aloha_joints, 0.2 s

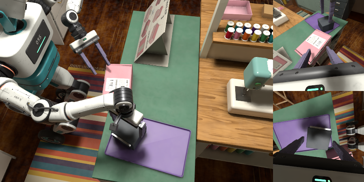R joints 97 24 -73 40 -102 108 129, 620 -293 115, 0 0 -100, -92 40 0, 128. L joints 126 29 -105 128 -108 53 74, 437 -32 146, 55 -44 -71, -62 -78 0, 70. Torso joints 217. Base. Camera 737 -615 1016, -11 48 -87, 98 18 -2
[2.196, 0.499, -1.839, 2.228, -1.878, 0.921, 1.284, 0.55, 1.700, 0.416, -1.270, 0.696, -1.772, 1.886, 2.245, 1.00, 0.217, 0.000, 0.000, 0.000]

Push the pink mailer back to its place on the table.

[2.216, 0.334, -1.827, 2.245, -1.954, 1.073, 1.618, 0.55, 1.668, 0.419, -1.272, 0.710, -1.775, 1.856, 2.254, 1.00, 0.215, 0.000, 0.000, 0.000]
